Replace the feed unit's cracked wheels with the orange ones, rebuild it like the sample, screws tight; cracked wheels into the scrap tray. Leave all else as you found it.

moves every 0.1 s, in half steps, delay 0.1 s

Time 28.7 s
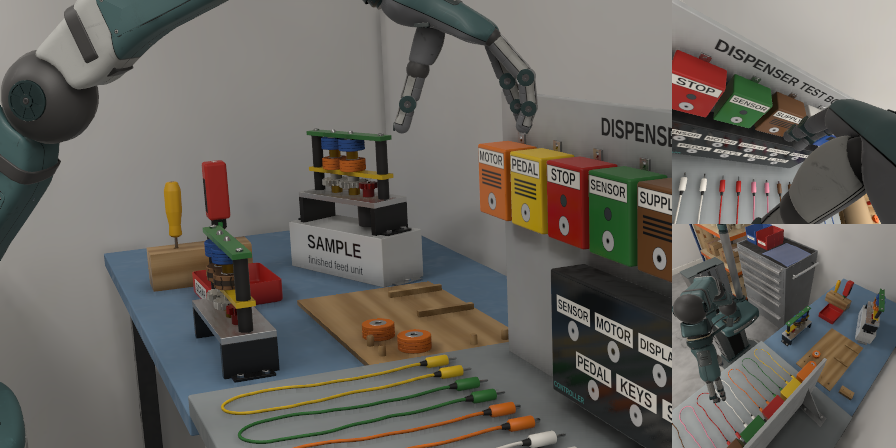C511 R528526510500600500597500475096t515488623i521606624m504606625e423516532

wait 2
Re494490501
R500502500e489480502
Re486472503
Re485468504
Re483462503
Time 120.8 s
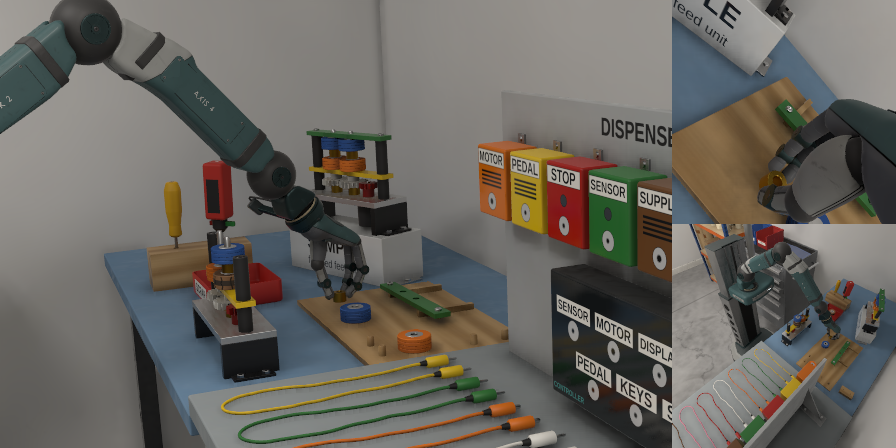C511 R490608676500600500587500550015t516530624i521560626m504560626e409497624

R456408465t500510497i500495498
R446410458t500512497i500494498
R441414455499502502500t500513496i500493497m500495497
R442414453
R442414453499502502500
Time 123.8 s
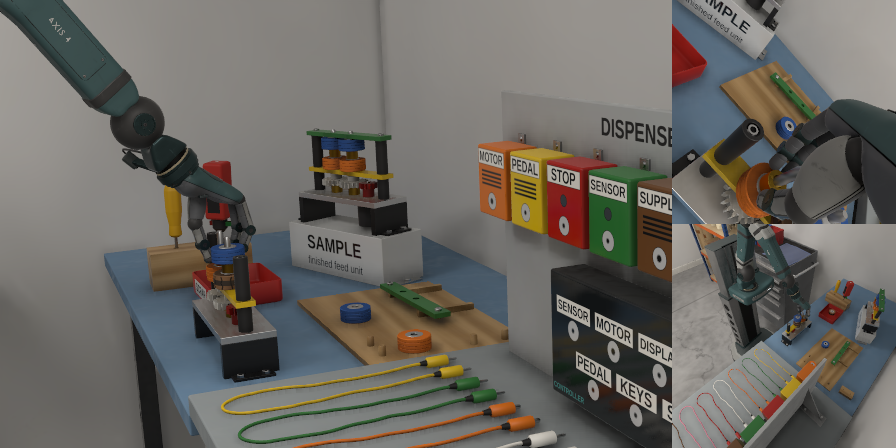C511 R449585644500600500589500546027t515525624i521566625m504567625e372468601

hold
hold
hold
R500482500t500494500i500506500m500505499
R500462500t500484500i500516500m500516499
R500436500m500515500
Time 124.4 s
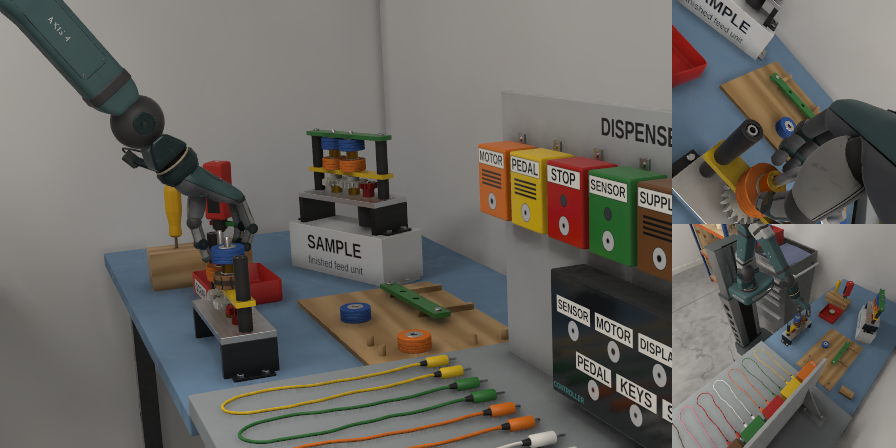C511 R449583645500600500589500546034t515522624i521572625m504571625e369467599

R506422502
R528436509500502500500i500503500
R554464520
R582494529500502500500
R594516532500504500500
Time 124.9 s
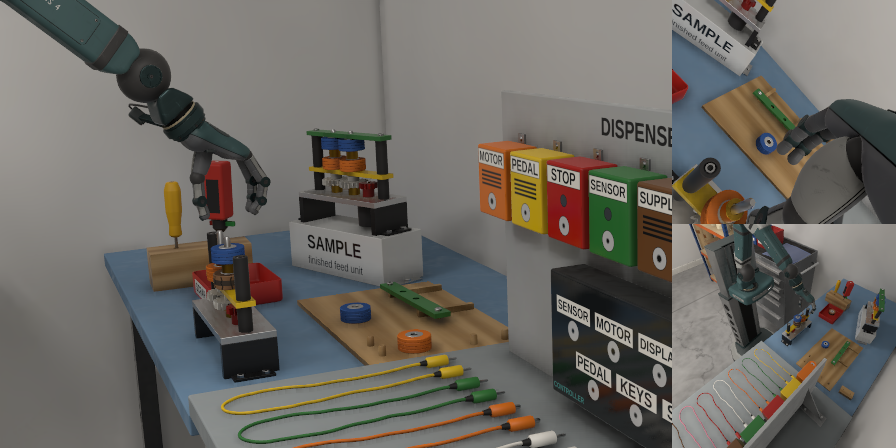C511 R457568647500600500589500545060t515509624i521584625m504584625e369467599

R594538532
R586558530
R577572528501502498500
R570580526
R566586523
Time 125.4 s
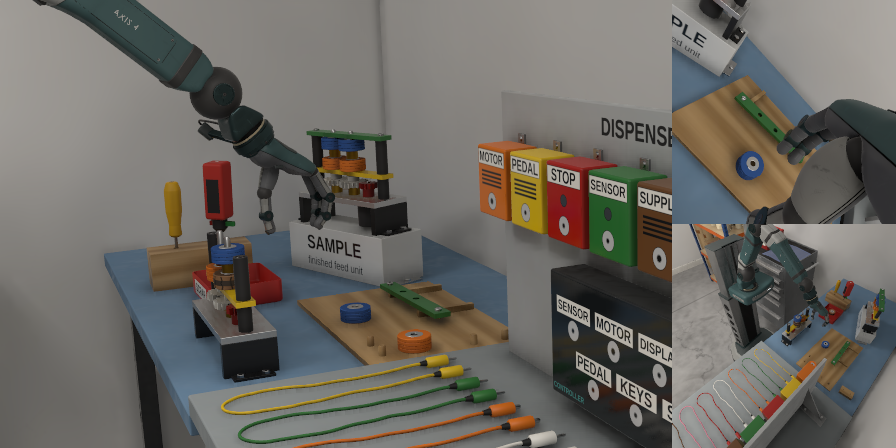C511 R480582655499600500591501542060t515509624i521584625m504584625e393479610

R566586523501502498500
R565584522
R557580519
R538564511
R518546505
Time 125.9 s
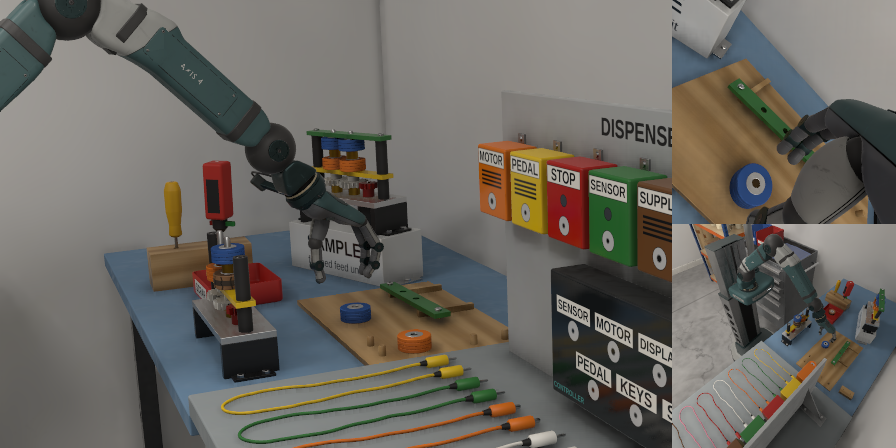C511 R496603661499600500591501541060t515509624i521584625m504584625e411495618

R504524501
hold
hold
R500500500
R500502500
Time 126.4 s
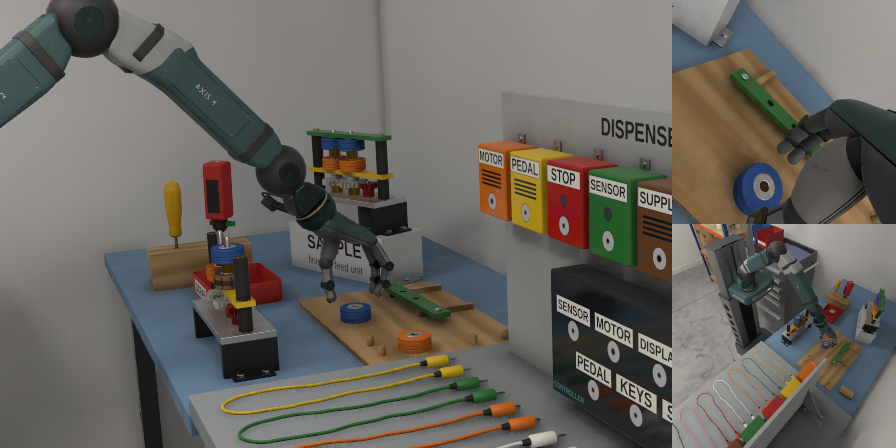C511 R498608661500600500591500541060t515509624i521584625m504584625e412497618

R500514500
R500526500t501502500i500499500
R500532500t501506500i500496500m500498500
R500530500t500501500i500499500m500499500
R500518500t500506500i500496500m500497500
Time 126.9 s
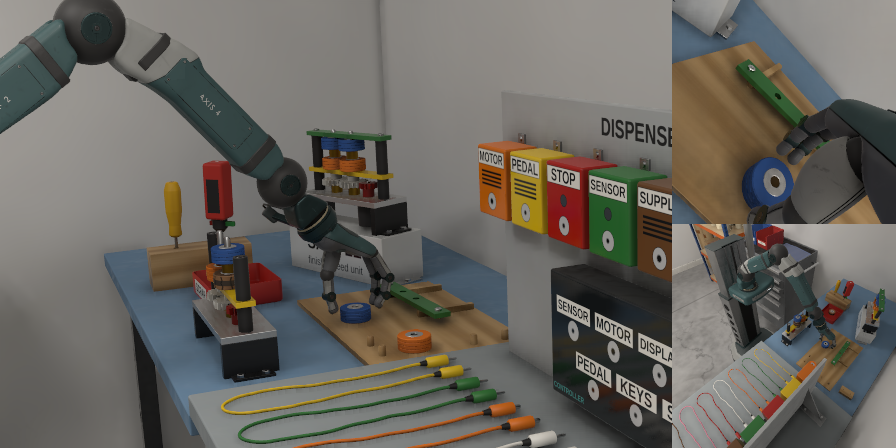C511 R498614661500600500591500541055t515513624i521582625m504583625e415501619

Rt500499500i500500501m500499500
Ri500500501
Rt500505500i500494500m500494500
Rt500511500i500488500m500488500
Rt500511500i500487500m500488500
Rt500501499i500498499m500500499
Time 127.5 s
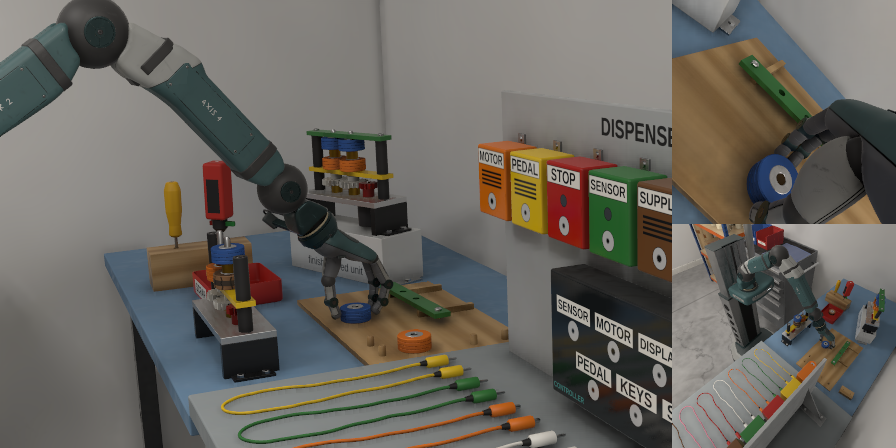C511 R498615661500600500591500541043t515517625i521574626m504575626e415501620

Rt501508498i500497498m500501498
Rt501516497i499494498m500499498
Rt501516497i499491498m500497499
Rt501515497i499489498m500495499
Ri500488498m500494499
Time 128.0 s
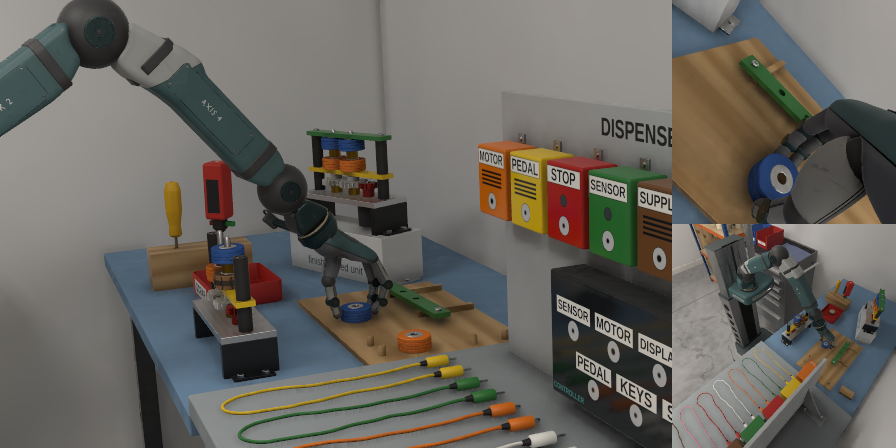C511 R498615661500600500591500541042t515519624i521576625m504576625e415501620

hold
hold
R498482499
R497460498
R483434493
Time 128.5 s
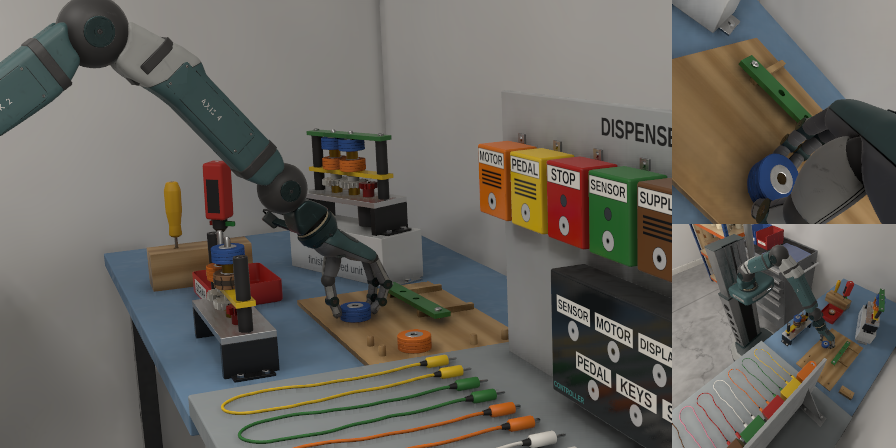C511 R498612661500600500591500541042t515518624i522575625m504575625e413499619

R466414486
R450408481
R438410477500498500500
R434412477
R432412476
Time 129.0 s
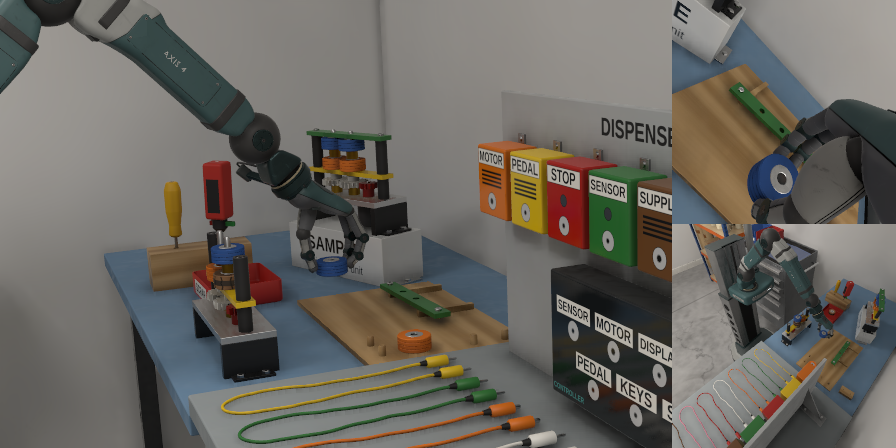C511 R486590657501600500591499542042t515518624i522575625m504575625e396481611

R433412474499498502500
R433416474
R424434473
R415458471499498502500
R409480467
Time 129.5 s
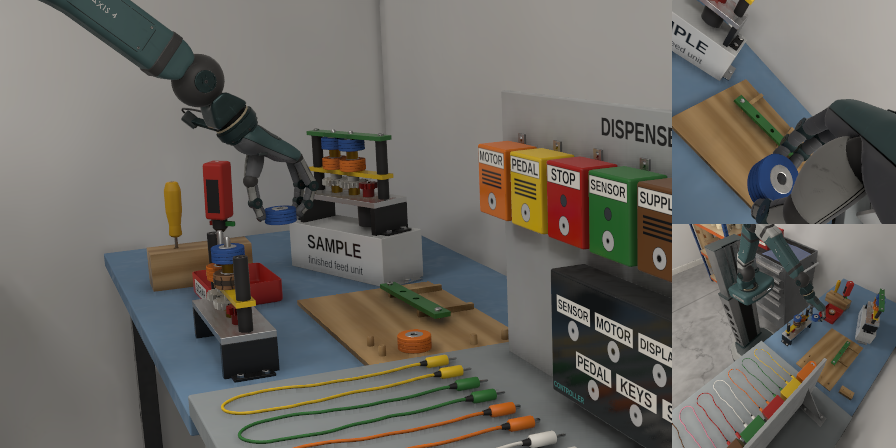C511 R467570650501600500590499543042t515518624i522575625m504575625e373468601

R410494468499498502500
R432506476499498502500
R459514486499498502500
R483512496
R496506499
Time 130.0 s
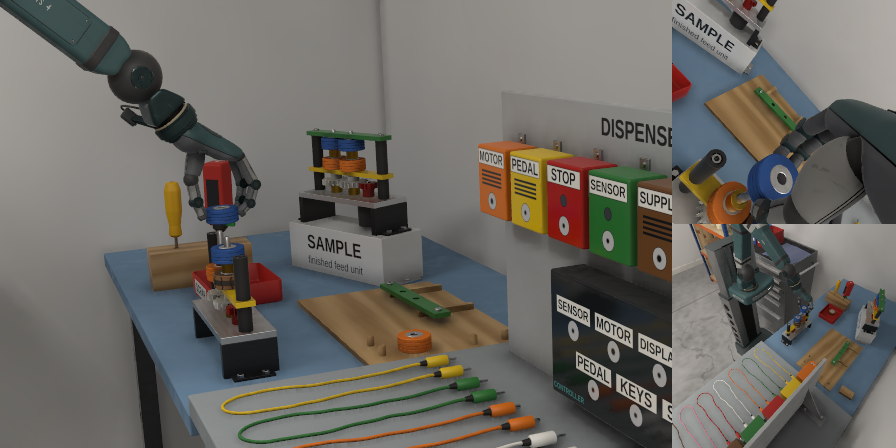C511 R449570644500600500589500545042t515518624i522575625m504575625e361466595

hold
hold
R500508500
R497516501
R497520501
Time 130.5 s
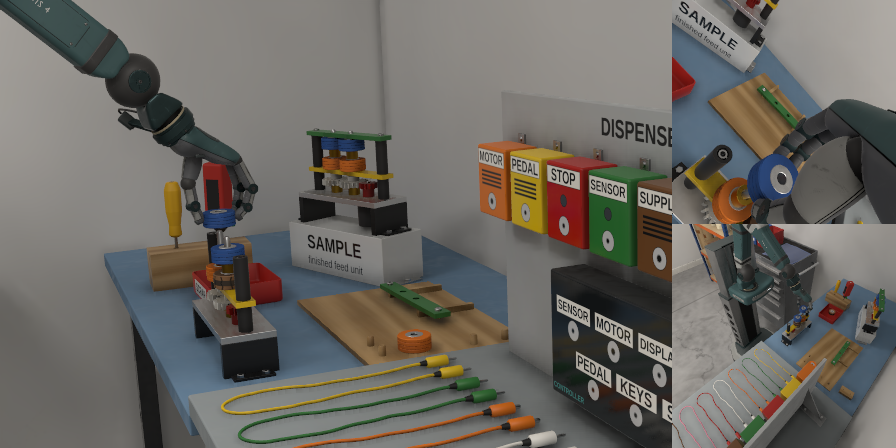C511 R449572644500600500589500545042t515518624i522575625m504575625e362466596

R499522502
R500528500
R500536500
R500532500
R500524500t500512499i499492499m501497500
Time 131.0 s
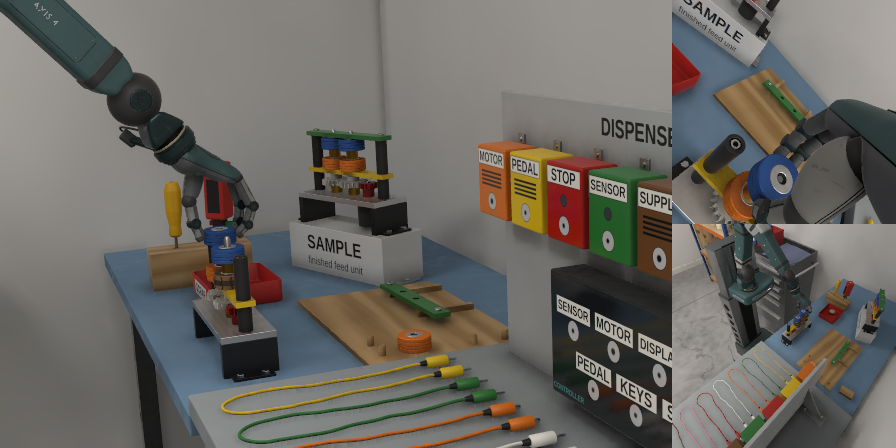C511 R449580644500600500589500545042t515518624i522575625m504575625e367467599

Rt500504500i500497500m500499500
Rt500499500i500501500m500501500
R500500500t500497500i500503500m500503500
Rt500496500i500505500m500505500
hold
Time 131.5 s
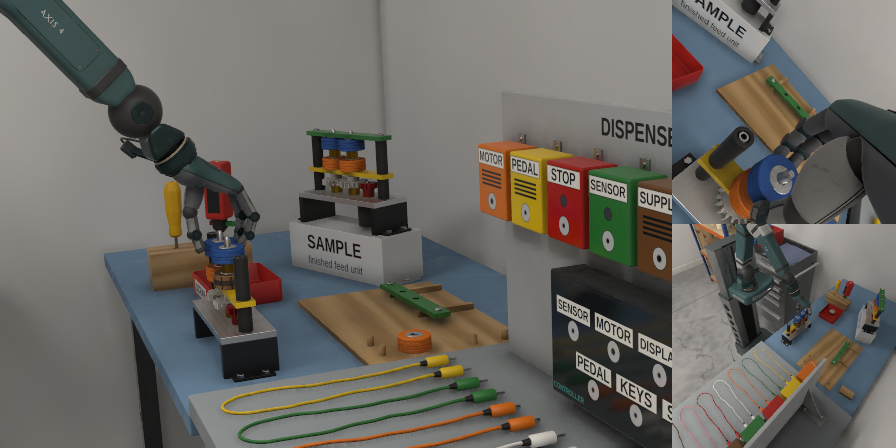C511 R449581644500600500589500545047t515516624i522577626m504578625e368467599

Ri500503500m500502500
hold
Rt500499500
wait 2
R500486500t500496500i499503500m500504500
R500470500
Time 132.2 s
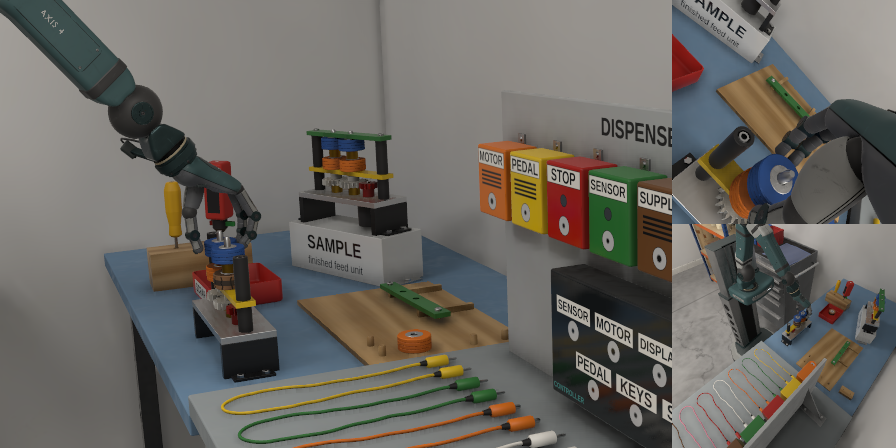C511 R449580644500600500589500545054t515512624i522582626m504582625e368467599

R499450497
R502438489500502500500
R510446471500508500500
R518468452500514500500
R522500447500514500500
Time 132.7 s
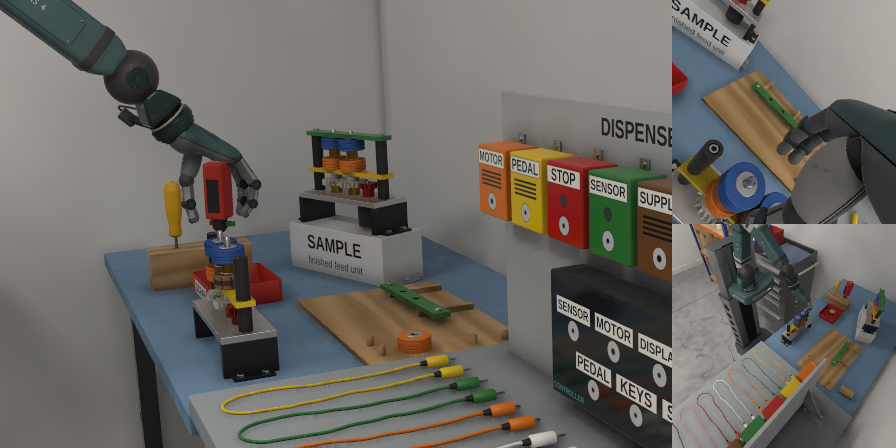C511 R451568637500600500592500539060t515509624i521584626m504585625e359466594

R520526453500512500500
R513548470
R505558486500502500500t500501500
R501550496t500506500i500497500m500498500
R501534498500500500500t500502500i500498500m500497500
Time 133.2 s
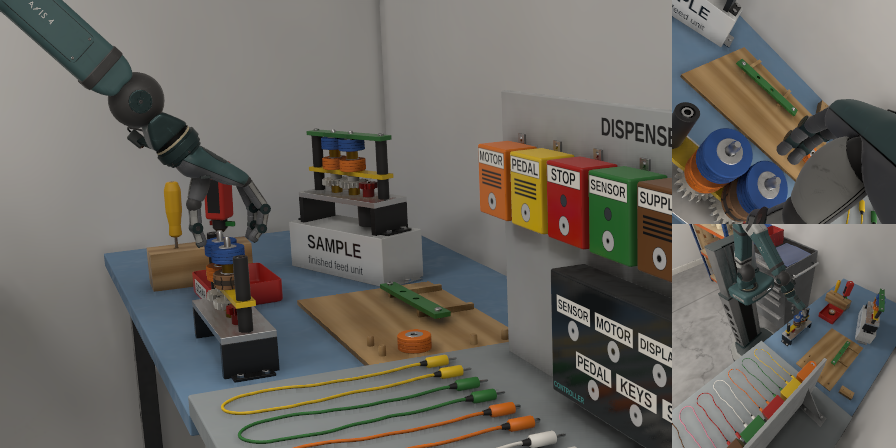C511 R453579632500600500594500535058t515511624i521583626m504584625e366467596

R501518498t500506500i500496500
Rt500499500i501500500
hold
Rt500505500i500494500m500494500
Rt500512500i500488500m500488500
Ri500488500m500488500
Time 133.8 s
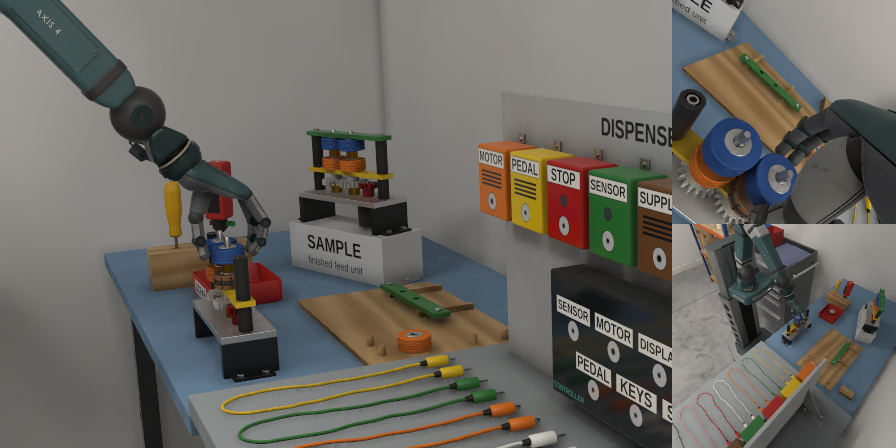C511 R453581632500600500594500535048t515515624i521578626m504579625e368467597

Rt500501500i500499500m500501500
Rt501508499i499497499m501501499
Rt501515497i499493498m501499498
Rt501516497i499490498m500496499
Rt501517497i500488498m500493499
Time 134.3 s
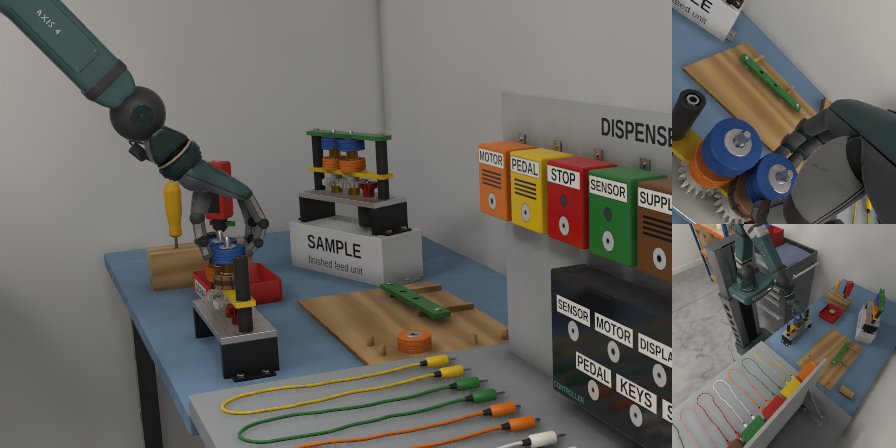C511 R453581632500600500594500535043t515518624i521575626m504576625e368467597

hold
hold
hold
R500482500
R500464500
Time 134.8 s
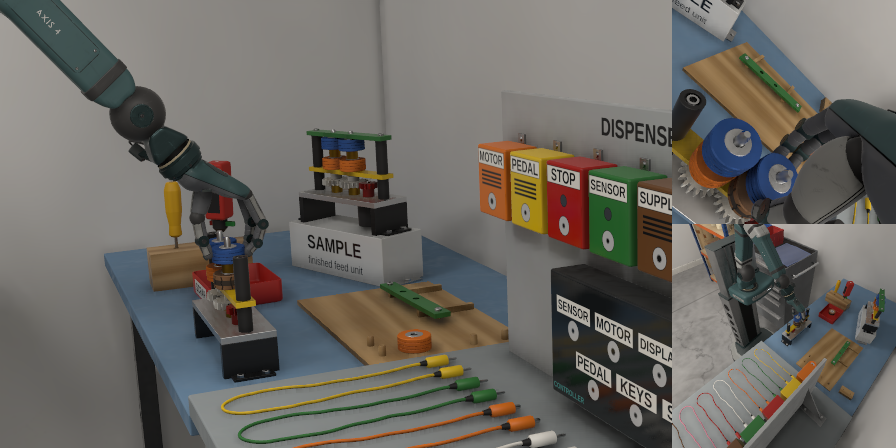C511 R453579632500600500594500535042t515518625i522575626m504575625e367467596

R502440501
R509428504
R531446511
R557476519
R581506526
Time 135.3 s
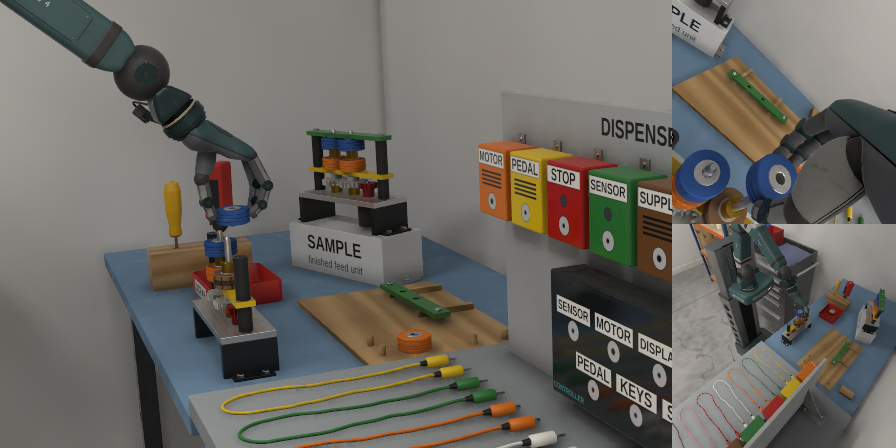C511 R459567634500600500594500535042t515518625i522575626m504575625e364466595

R593526530500502500500
R589546529
R583560527
R572572525t502517497i499489498
R567580522
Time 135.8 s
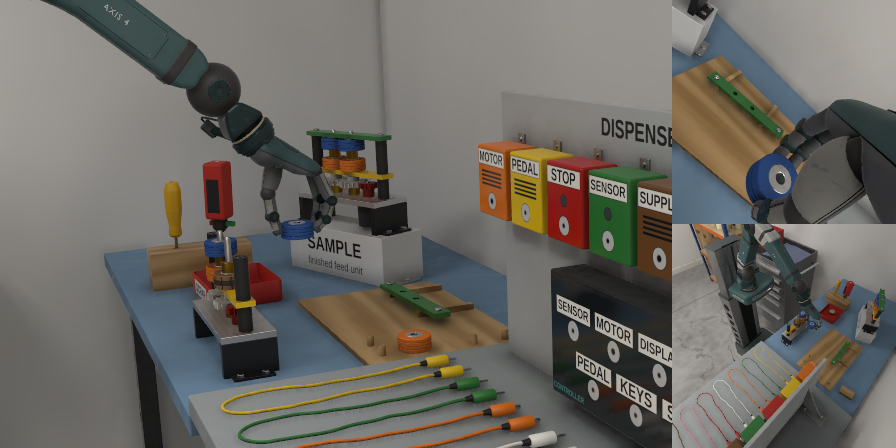C511 R484582642499600500594501534042t515518625i522575626m504575625e389475604

R564584519
R563586521
R563586521
R560584519
R543580512
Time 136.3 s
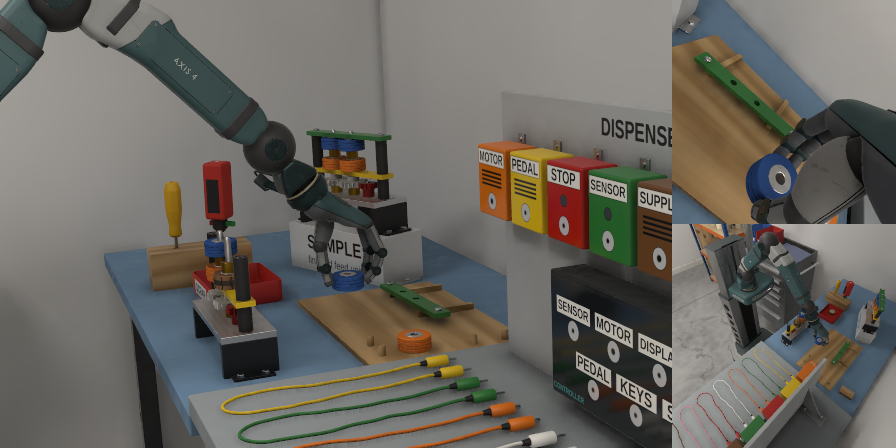C511 R500604647499600499594501534042t515518625i522575626m504575625e410492611

R523574506
R508554503
R502534501t502513498i499492499m500496499
R500516500t501504500i500497500m500499500
Rt500499500i500501500m500501500
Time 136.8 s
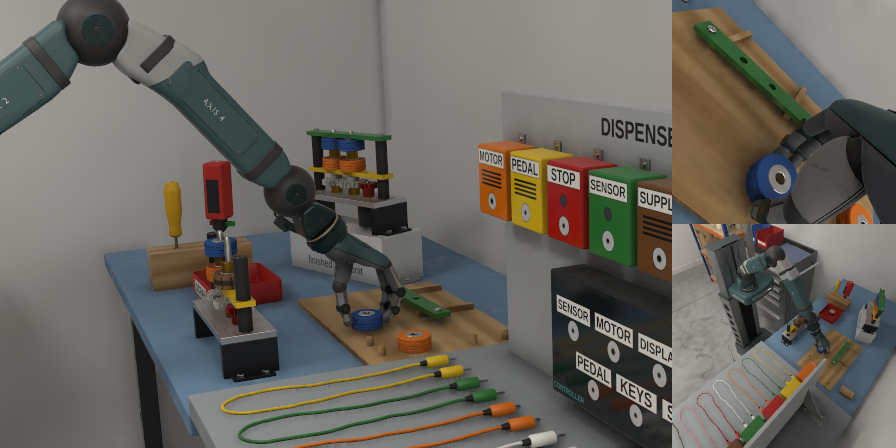C511 R502615648500600500594500534044t516517625i522575626m504575626e417501614

Rt499497500i500503500m500503500
Rt499495500i500505500m500505500
Rt500495500i500506500m500506500
Rt500497500i500504500m500504500
Rm500501500
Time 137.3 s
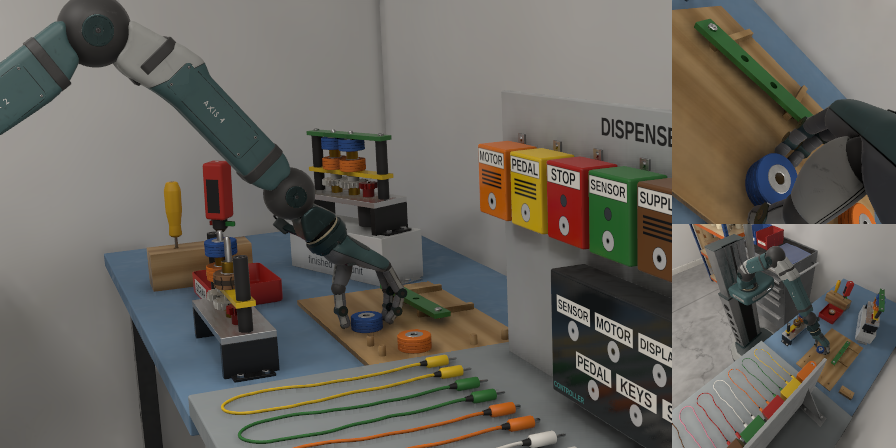C511 R502615648500600500594500534054t515512625i522582626m504581626e417501614

Rt500501500
Ri500499500
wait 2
R500482500
R497460498t500505500i500495500m500495500
R483436493
R469418489i500494500m500494500
R452410485t500504500i500494500m500494500
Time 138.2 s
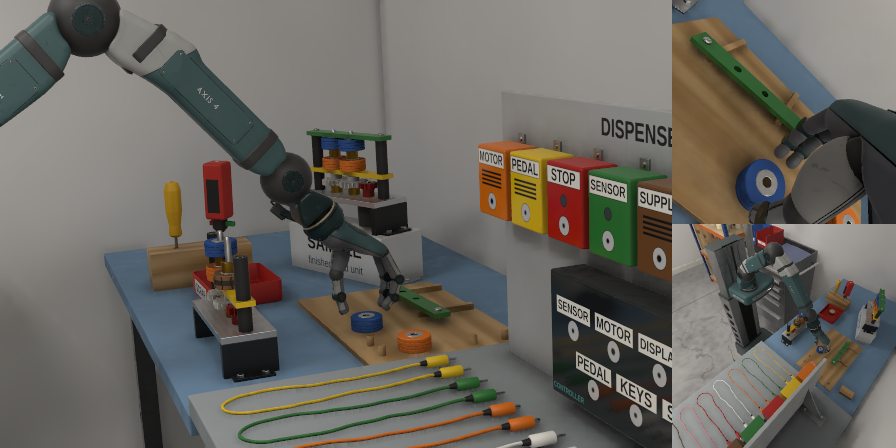C511 R499602647500600500594500534045t515517625i522576626m504576626e410492611

R439410480t500505500
R435412478t500501499m500499499
R434412479t500505499i499496499m500498499
R433414478t500502500i500500499m501500500
R429418476
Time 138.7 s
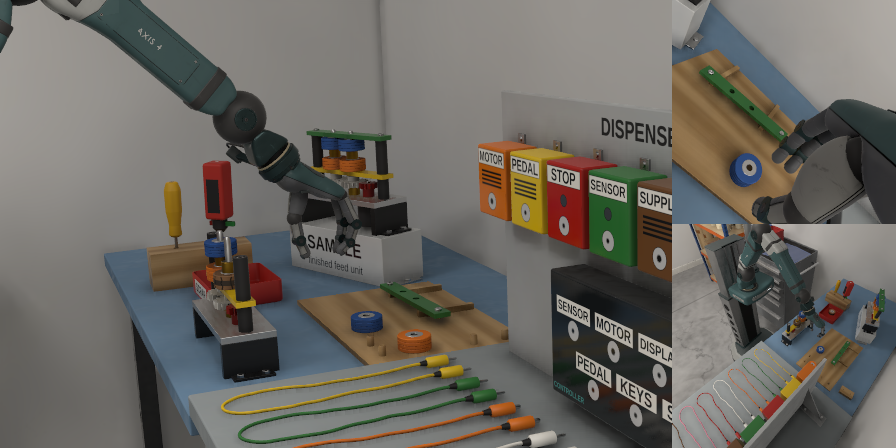C511 R482579641501600500594499534034t515522624i521570625m504572625e388474604

R421432473i500502500
R411450471
R405470469499498502500m499500500
R408488471
R433518478
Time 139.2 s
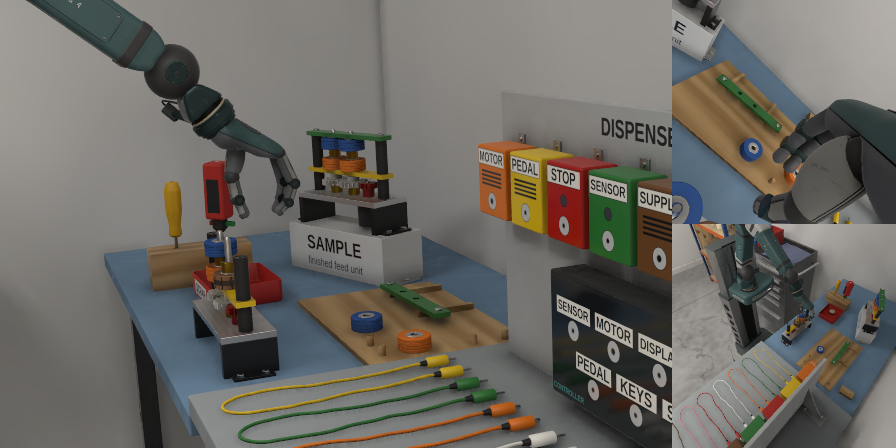C511 R461567635501600500594499534035t515522625i521572625m504572625e363466595

R460546487
R483570496
R496576499t500501500
R498564499t500505499i500498500m500498500
R500544500t500502500i500497500m500497500
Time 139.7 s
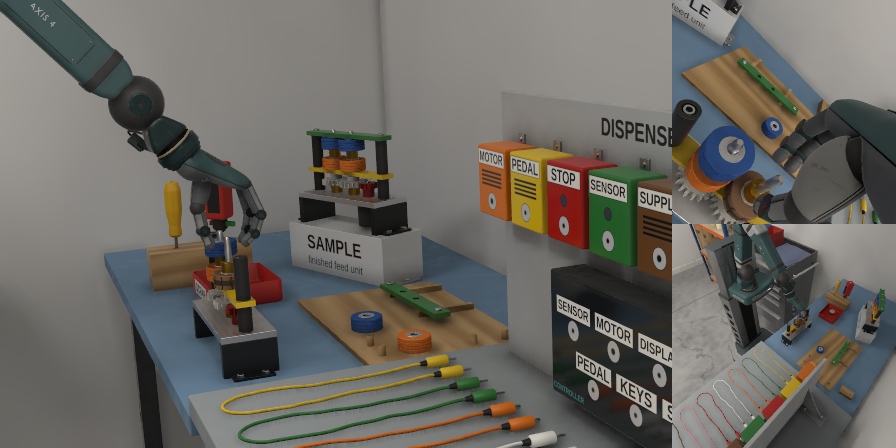C511 R453583632500600500594500535033t515523625i521572625m504572625e369467597

R498522499t500505499m500498500
R500506500t500499500i500501500
Ri500500501
Rt499503500i500496500m500495500
R500500500
